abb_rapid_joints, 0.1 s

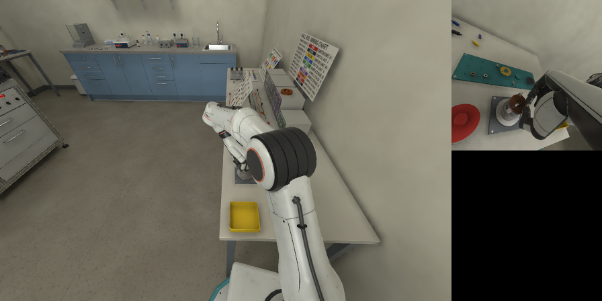R joints -34 34 79 -65 123 103, 553 208 91, -1 -4 -100, -32 -95 4, 0, tips 25 53 153, 26 80 156, 9 61 99, -14 57 89, -30 56 80. Torso joints 459. Camera 22 177 682, 72 17 -68, 23 -97 0
MoveAbsJ [-34.0,33.9,79.0,-65.5,122.7,103.3], vmax, fine, tool0;
g_MoveTo 0.0;
Set_thumb [24.5,52.7,153.3];
Set_index [25.9,80.2,155.7];
Set_middle [9.3,61.4,99.3];
Set_ring [-13.6,57.2,88.5];
Set_little [-29.6,56.1,79.6];
Set_torso [459.4];

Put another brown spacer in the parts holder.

MoveAbsJ [-34.0,33.9,79.0,-65.5,122.8,103.2], vmax, fine, tool0;
Set_thumb [25.5,57.1,152.5];
Set_index [26.7,75.4,153.7];
Set_middle [9.3,61.3,95.3];
Set_ring [-14.2,57.7,84.5];
Set_little [-29.1,57.0,76.4];
